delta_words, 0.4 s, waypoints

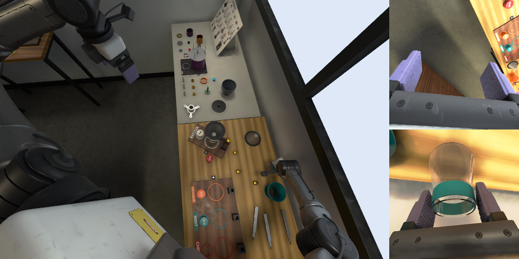R 474 882 108, 23 97 12, -47 0 88, 63. L -216 340 325, 0 100 0, 77 0 -64, 94. Base. Head 40 69. Camera 962, 0 93 36, 100 0 0

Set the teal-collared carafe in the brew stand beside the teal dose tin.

R near 1 tipaway 0 close 9 L right 0 B500500500
